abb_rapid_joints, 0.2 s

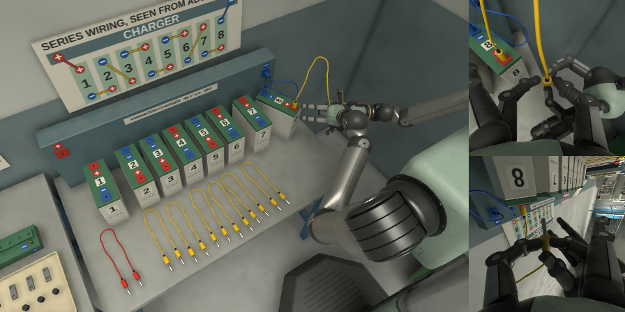R joints 53 54 -110 83 42 34 -18, 573 -167 945, 49 87 0, -87 49 0, 9, tips 0 -16 128, 23 83 143, 0 11 130, -23 87 141. L joints 18 -6 -57 96 35 -62 87, 566 -169 963, 71 -34 -62, -43 -90 0, 19, tips 0 19 145, 23 -102 129, 0 -18 147, -23 -103 129. Torso joints 813. Base. Camera 4 614 1918, 48 -31 -82, -51 -86 2
T_ROB_R: MoveAbsJ [53.0,54.4,-109.8,82.7,42.5,34.2,-18.4], vmax, fine, tool0;
T_ROB_R: g_MoveTo 9.0;
T_ROB_R: Set_thumb [0.0,-15.8,128.0];
T_ROB_R: Set_index [23.0,83.4,143.4];
T_ROB_R: Set_middle [0.0,10.9,129.8];
T_ROB_R: Set_ring [-23.0,87.3,141.2];
T_ROB_L: MoveAbsJ [17.8,-5.9,-56.7,96.4,35.0,-62.0,87.0], vmax, fine, tool0;
T_ROB_L: g_MoveTo 19.5;
T_ROB_L: Set_thumb [0.0,19.4,145.0];
T_ROB_L: Set_index [23.0,-102.4,129.1];
T_ROB_L: Set_middle [0.0,-17.8,146.8];
T_ROB_L: Set_ring [-23.0,-102.6,129.0];
Set_torso [812.7];
Set_base [0.0,0.0,0.0];

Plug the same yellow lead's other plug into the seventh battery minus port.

T_ROB_R: g_MoveTo 0.0;
T_ROB_R: Set_thumb [0.0,-8.1,123.7];
T_ROB_R: Set_index [23.0,88.8,140.1];
T_ROB_R: Set_middle [0.0,-2.3,122.2];
T_ROB_R: Set_ring [-23.0,88.9,140.2];
T_ROB_L: MoveAbsJ [17.7,-5.8,-56.5,96.4,34.9,-62.0,87.0], vmax, fine, tool0;
T_ROB_L: g_MoveTo 11.2;
T_ROB_L: Set_thumb [0.0,14.4,145.0];
T_ROB_L: Set_index [23.0,-102.2,129.1];
T_ROB_L: Set_middle [0.0,-12.8,146.8];
T_ROB_L: Set_ring [-23.0,-102.0,129.6];
Set_base [-0.1,0.0,0.0];
